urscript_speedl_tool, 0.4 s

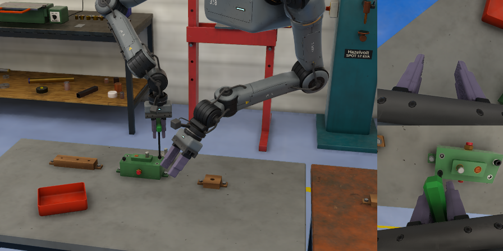R -111 810 1726, 0 100 0, -100 0 -9, 22. L -64 792 1435, -57 78 -26, -42 0 91, 52. Base. Camera 971, 0 41 91, 100 0 0

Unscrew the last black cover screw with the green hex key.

speedl(in_tool([0.000, -0.001, -0.001, -0.01, 0.00, -1.78]), a=5) # right
rq_move(254) # right
speedl(in_tool([0.000, 0.000, 0.000, 0.00, 0.00, 0.00]), a=5) # left
rq_move(114) # left
set_base([0.000, 0.000, 0.000])
